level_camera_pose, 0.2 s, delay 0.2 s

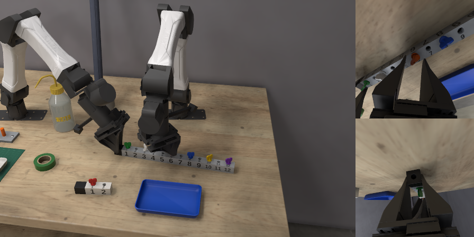R -185 690 833, 60 79 -14, 22 0 98, 25. L -10 665 797, 0 100 -1, 54 -1 -84, 32. Camera 710, 1 57 82, 100 -1 0
R454673458560579486522500598025 L497666449500600499554499416032

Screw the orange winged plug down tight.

R454673458560579486522500598014 L498666449500600499600500491032
